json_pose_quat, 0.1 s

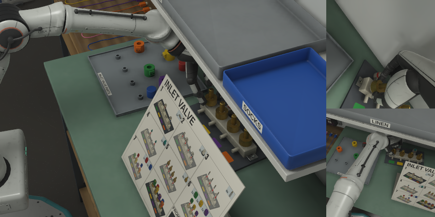R 788 25 66, 8 -40 -91, 99 13 3, 15, tips 21 40 177, 22 91 178, 9 62 94, -14 58 83, -30 58 75. Base. Camera 407 -1131 1130, 14 72 -68, 98 -22 -3
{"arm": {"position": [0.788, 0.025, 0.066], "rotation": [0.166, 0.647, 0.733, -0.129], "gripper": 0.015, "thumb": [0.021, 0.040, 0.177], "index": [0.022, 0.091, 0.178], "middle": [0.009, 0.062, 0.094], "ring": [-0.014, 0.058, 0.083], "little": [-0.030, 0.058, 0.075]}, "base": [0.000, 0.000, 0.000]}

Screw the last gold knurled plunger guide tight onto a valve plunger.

{"arm": {"position": [0.789, 0.025, 0.066], "rotation": [0.150, 0.742, 0.635, -0.155], "gripper": 0.000, "thumb": [0.023, 0.058, 0.172], "index": [0.025, 0.072, 0.173], "middle": [0.009, 0.062, 0.091], "ring": [-0.014, 0.059, 0.081], "little": [-0.030, 0.058, 0.074]}}
